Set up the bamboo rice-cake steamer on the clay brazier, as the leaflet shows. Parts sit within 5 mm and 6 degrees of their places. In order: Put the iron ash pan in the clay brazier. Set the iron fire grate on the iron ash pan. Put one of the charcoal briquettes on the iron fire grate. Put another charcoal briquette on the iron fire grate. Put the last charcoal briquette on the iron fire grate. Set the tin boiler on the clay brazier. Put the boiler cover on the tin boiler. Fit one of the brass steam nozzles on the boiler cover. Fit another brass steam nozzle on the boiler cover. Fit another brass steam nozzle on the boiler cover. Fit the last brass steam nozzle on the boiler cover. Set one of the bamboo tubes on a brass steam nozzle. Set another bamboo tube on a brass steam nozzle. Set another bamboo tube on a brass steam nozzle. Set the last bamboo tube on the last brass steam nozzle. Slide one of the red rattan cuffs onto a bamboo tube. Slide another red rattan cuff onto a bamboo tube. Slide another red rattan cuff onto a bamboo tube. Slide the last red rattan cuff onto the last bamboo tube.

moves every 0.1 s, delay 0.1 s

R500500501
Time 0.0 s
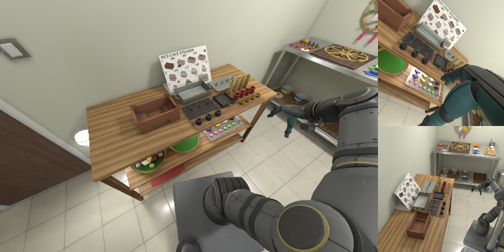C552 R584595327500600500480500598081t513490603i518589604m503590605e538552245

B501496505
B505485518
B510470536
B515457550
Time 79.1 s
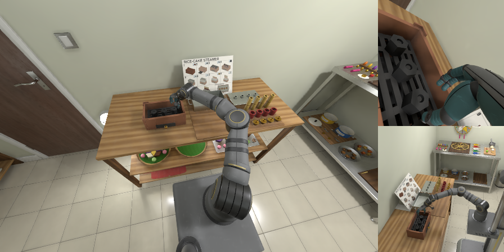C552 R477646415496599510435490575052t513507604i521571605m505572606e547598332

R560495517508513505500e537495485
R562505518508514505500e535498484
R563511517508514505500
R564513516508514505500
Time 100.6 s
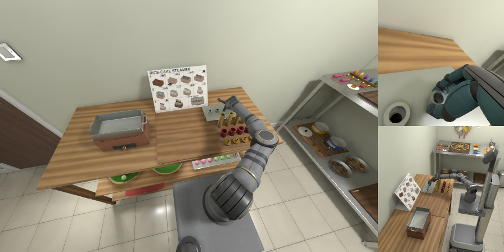C552 R568670426477595521568500574019t512520604i520550606m505552605e575614318

R500466500
R500469500
R500476499
hold
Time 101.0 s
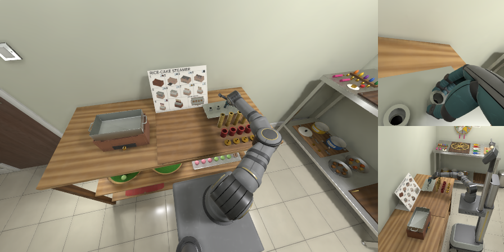C552 R568660426477595521568500574019t512520604i520550606m505552605e576609318

hold
hold
hold
B500501500
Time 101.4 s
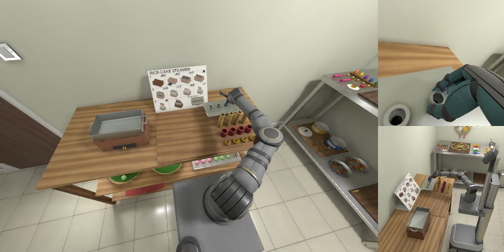C552 R568657426477595521568500574019t512520604i520550606m505552605e576608318

B500509500
B501522500
B501537500
R496498500 B501549500
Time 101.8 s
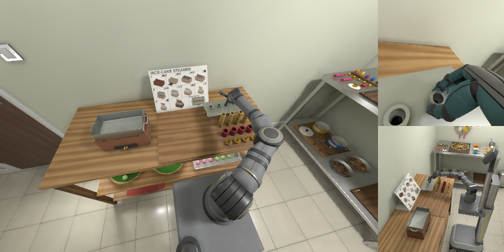C552 R568657426477595521568500574019t512520604i520550606m505552605e575608318

B501556500
B501556500
B501551500
B501542500
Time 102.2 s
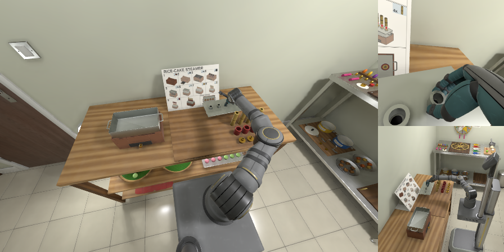C552 R568657426477595521568500574019t512520604i520550606m505552605e576607318

Rt504520495i498489496 B501528500
B501513500
hold
hold
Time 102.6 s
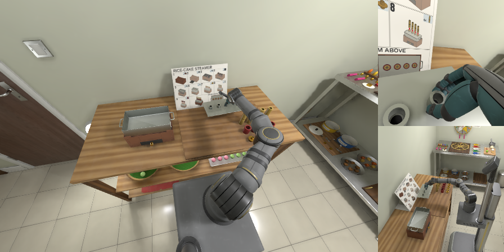C552 R569657426478595521568500574019t513519605i520550606m505552605e577607318

hold
hold
R499490500
R499481499
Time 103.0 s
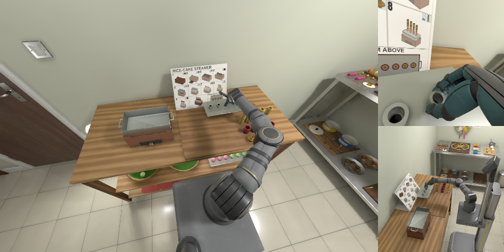C552 R568657426477595521568500574019t513519605i520550606m505552605e576608318

R497468499t502520494m500493497
R494459497
R488451495e498479498
R481448492e498478496
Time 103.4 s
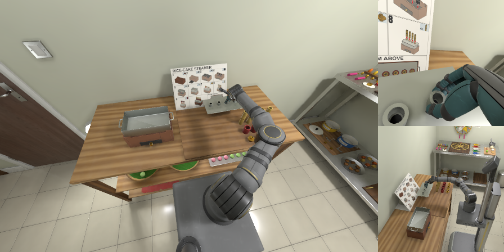C552 R567649426477595521568500574019t513519605i520550606m505552605e576603317

R472451489
R464456487
R455463483500500501500
R447470480e494481498
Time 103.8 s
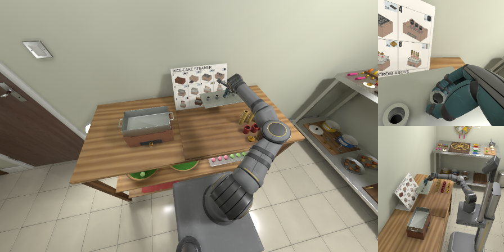C552 R560633423477595521568500574019t513520605i520550606m505552605e575596316

R440478477499501501500e491483500
R435485476499501501500e489485502
R433491474e486486505
R433494473e485487506
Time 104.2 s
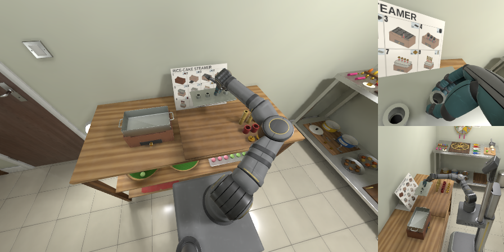C552 R541625416477595521568501573019t513520605i520550606m505552605e572590316

R434496471499500501500e483489508
R434496469e480489509
R434497468500501502500t501519494i498489495e478489509
R435496466e475490510
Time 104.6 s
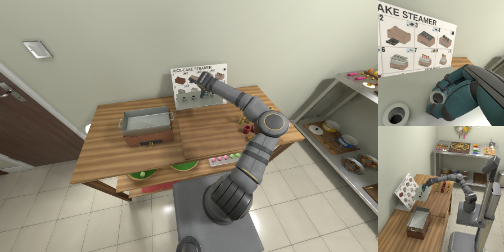C552 R519624407476595521568501573019t513520605i520550606m505552605e567586318

R437497465e473490511
R438496463499500501500e471491511
R439497462499500501500e468491511
R439496461e466492510
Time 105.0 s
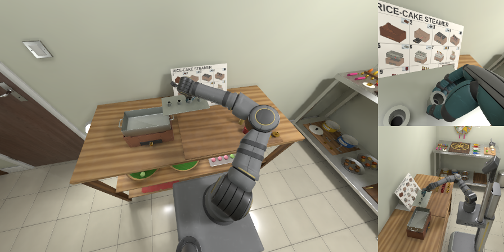C552 R498623396475595521569502572019t512519604i519549605m505552605e558582322

R440496460e463493509
R441496458499500501500e461494508
R441497457e458495507
R442497457500501502500e456496505
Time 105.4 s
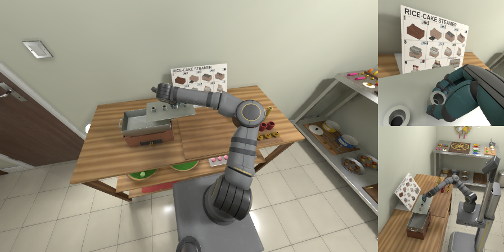C552 R478622383475595521569502572019t511519604i519549605m505552605e547580325

R445497459e455497503
R448496462e455493498
R456498467e459490494
R463501472499500501500
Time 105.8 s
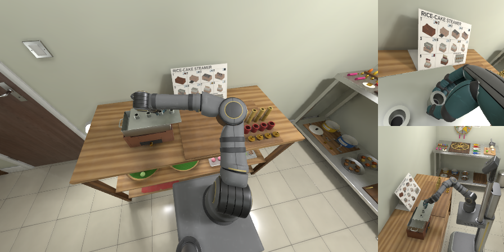C552 R459621370474594521570503571019t511519604i519549605m505552605e532578326

R474504480
R484507487t504520494i499490496m500493498
R492506494
hold
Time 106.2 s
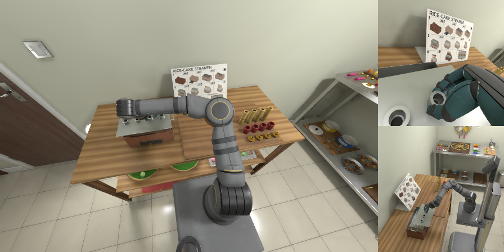C552 R448623362474594521570504571019t512519604i519549605m505552605e523577325

hold
R501499500
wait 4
R502498500
R503498500
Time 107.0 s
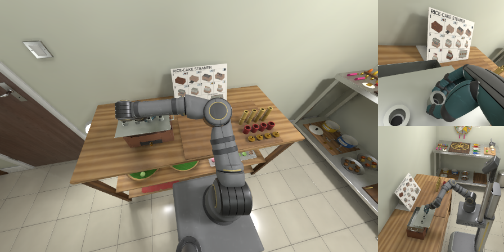C552 R447624362474594521570504571018t512520604i520549605m505552605e522577325

hold
hold
hold
hold
R499500509499500500500
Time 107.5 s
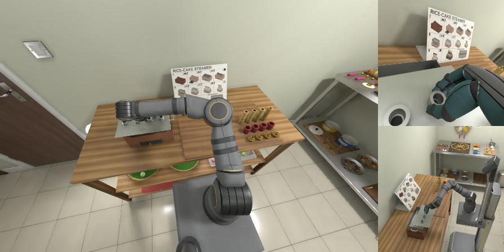C552 R448624361474594521570504571018t512520604i520549605m505552605e522577325

R497501518498500500500
R495503528497500500500
R494504534497500500500
R494506534497499500500e487515505
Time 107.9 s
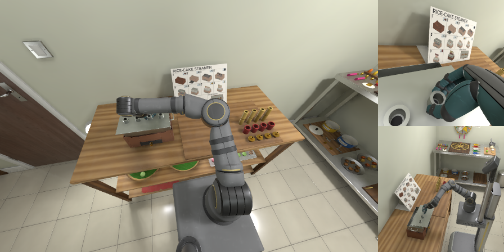C552 R447625367474595518570505571018t512520604i520549605m505552605e520578326

R496508529
R497510520498499501500
R499512512499500501500
R500512507
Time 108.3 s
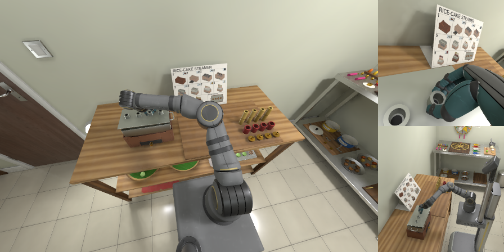C552 R445628376474595515569507572018t513520604i520549605m505552605e517583327

R500510506
R500507505501500500500
R500504504502500500500
R500502502503500501500
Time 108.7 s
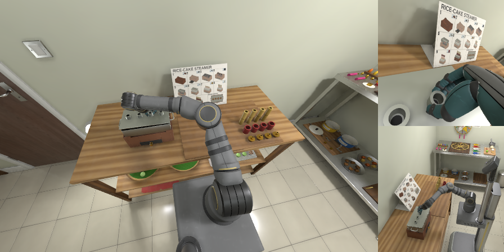C552 R445631378474595516570507571018t513520604i520549605m505552605e516584328

R501501500503500501500
R501501500503500501500i498489495
R502502500503500501500
R502502499503500501500
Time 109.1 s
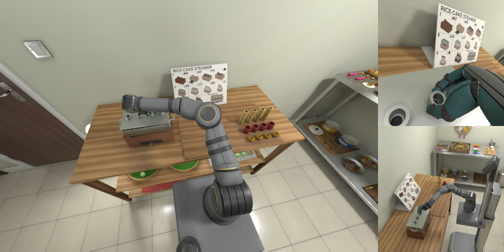C552 R444632379474595519569505572018t513520604i520549605m505552605e516584328

R502502499503500501500
R501500499502499501500
hold
hold
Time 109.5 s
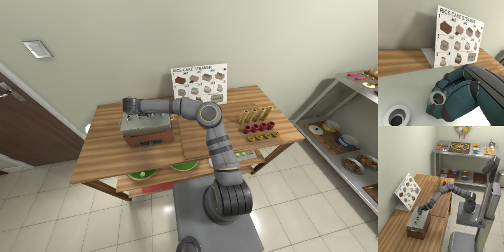C552 R444633378473594522569503572018t513519604i521549605m505552605e517584328

hold
R500500501t502515496i498492497m500495498
Rt501505499i499497499m500498499
Rt500499500i500501500m500501500
Rt500499500i500501500m500502500
R501500500t500499500i500502500
Rt500498500i500502500m500503501
Rt500496500i500508500m500508501
Rt500491500i500515501m500515501
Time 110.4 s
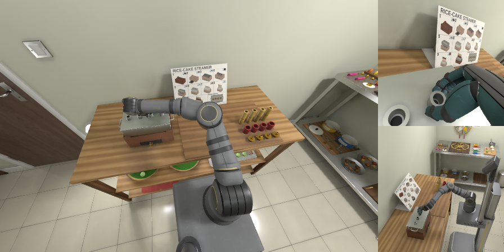C552 R444633378472594522569503573023t512516604i521551605m505553604e517584328

Rt500495500m500517501
Rt500498500m500515500
Rt500501500m500511500
hold
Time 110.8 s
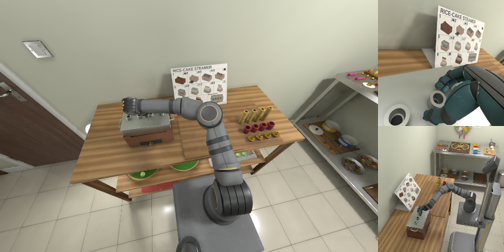C552 R444633378472594522569503573043t512510605i521565606m505567605e517584328

R501499501i499501500m501504501
R501489501t500501500
R503477502500499500500m500501501e503494498
R514468506500498499500m500496500e513489497
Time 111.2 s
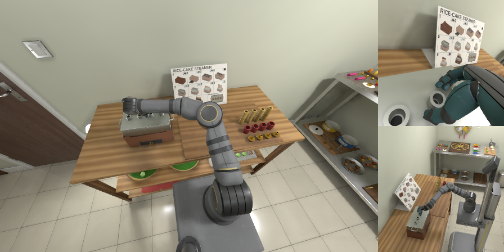C552 R444632378472594522569503572046t512511605i520566606m506574605e517584328

R529466511499496498500m500494500e526486498
R545477517499494497500m500494500e540486498
R556490522499493496500e549490499
R562503525499492496500e553495498
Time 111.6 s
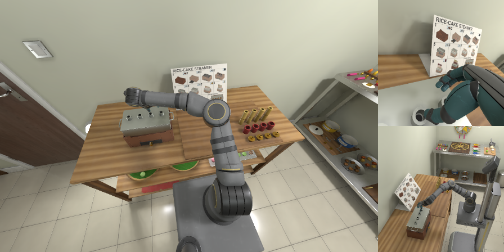C552 R452623381473594520566503575043t512512605i520566606m506569605e524580327

R564510526498492496500e554498496
R565514525498492496500e552501494
R564516524498492496500e549504492
R565517523498492495500e547506490
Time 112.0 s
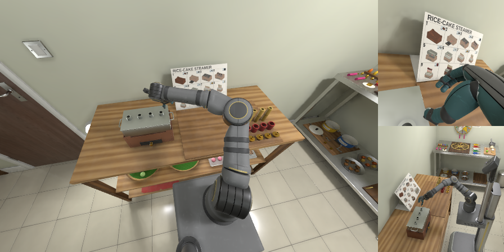C552 R472625389476596517559501581042t512512605i520566606m506567605e541579326

R565517521499492495500e545507488
R566517517499492496500e544506485
R566517513499492496500e544507481
R567518508498492496500e543507478
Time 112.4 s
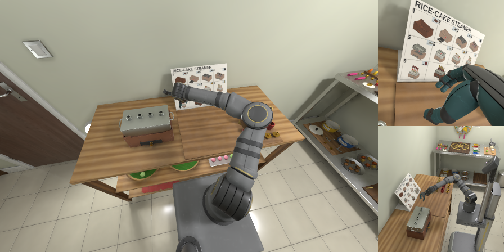C552 R493630396480597513551499586042t512512605i520566606m506567605e556581322

R567518504498492495500e541507475
R567518499498492495500e540506471
R567517494499492495500e539507468
R567517489499492496500e538507464
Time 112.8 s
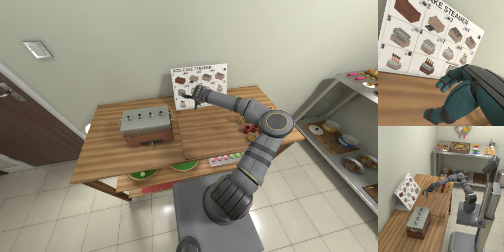C552 R515637398483598509543499590042t512512605i520566606m506567605e570583314

R566517485499492496500e535508461
R565517481498493496500e532508459
R564516478498493496500e529508457
R562515475498493496500e526508454
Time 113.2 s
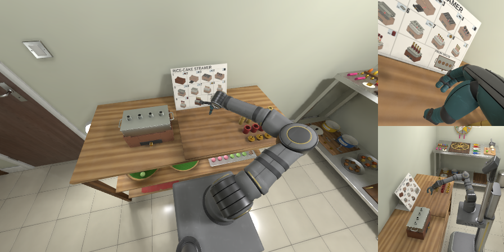C552 R537642393487599507534498594042t512512605i520566606m506567605e582585302

R561516472498493496500e523508452
R560515469499493496500e519509451
R560515468499493496500e516509450
R559515467499493496500e512510451
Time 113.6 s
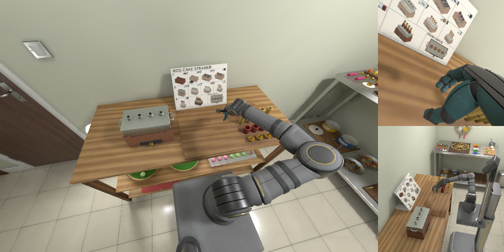C552 R557648384491600504527498596042t512512605i520566606m506567605e590588286

R559515467498493496500e509511453
R559515467498493496500e506513455
R559515467498494496500e504515458
R557515467499494497500
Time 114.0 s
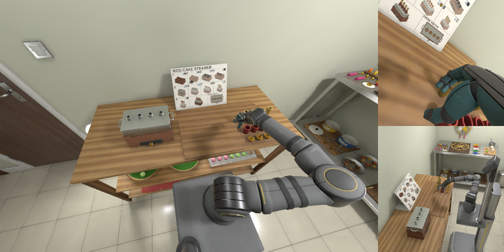C552 R577652373495600502519499598042t512512605i520566606m506567605e593592271

R553515470499494497500
R542517476499495497500
R530518483499496497500
R517514490
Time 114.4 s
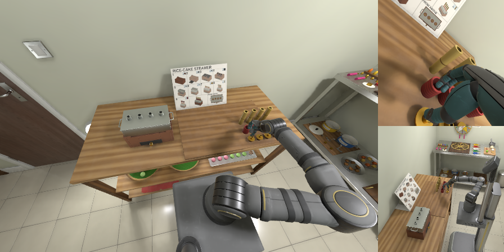C552 R594657363499600501512499599042t512512605i520566606m506567605e594597259

hold
hold
hold
hold
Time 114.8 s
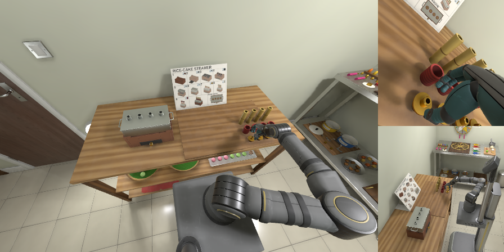C552 R599661360500600501510499599042t512512605i520566606m506567605e594599257

hold
hold
R499500501
R498500501
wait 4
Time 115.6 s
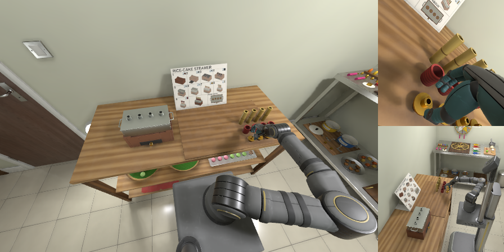C552 R599661360500600500510500599042t512512605i520566606m506567605e594599257

R499507501t500505500i500495500m500495500
R499514500
R499519500t500501500i500498500m500499500e502509501
R499519500t500505499i500496499m500497499e502510501
R500514501t500501500i500499500m500499500
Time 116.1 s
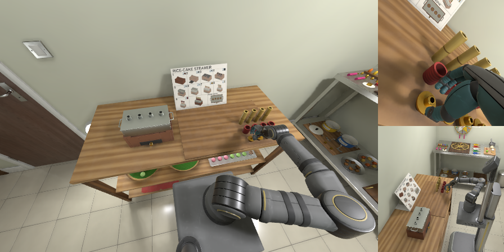C552 R598664360500600500510500599034t513516605i520562606m506563605e594600258

Rt500503500i500498500m500498500
Rt500499500i500501500
hold
Rt500499500
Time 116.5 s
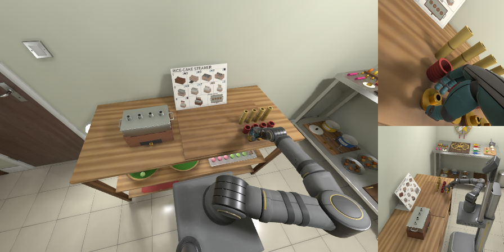C552 R598668360500600500510500599032t513517604i520561605m506562605e594602258

hold
Rt500504500i500495500m500495500
Rt500505500
Ri500495500m500495500
Rt500504500i500495500m500495500
Rt500504500i500495500m500495500
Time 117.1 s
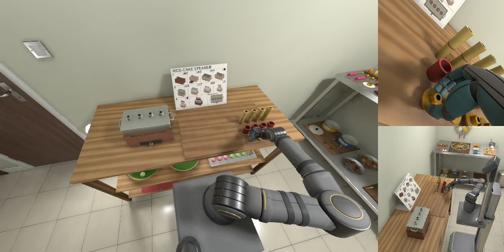C552 R598668360500600500510500599024t513521604i520557605m506557605e594602258

Ri500495500m500495500
Rt500504500i500495500m500495500
Rt500504500i500495500m500495500
Rt500504500i500494500m500495500
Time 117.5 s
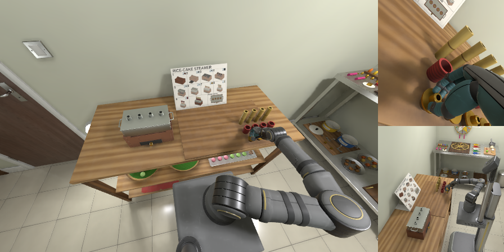C552 R598668360500600500510500599014t513525604i520551606m506551605e594602258

Rt500499500m499500500
Rt500505499i500498499m499498499
Rt501510497i499497498m500497498
Ri499498498
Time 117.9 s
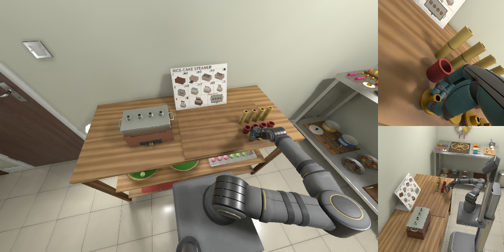C552 R598668360500600500510500599012t513524605i520548606m505549606e594602258

Ri499496498m500496498
R499494500
R499484500i499495499m499495498
R495473503500499500500
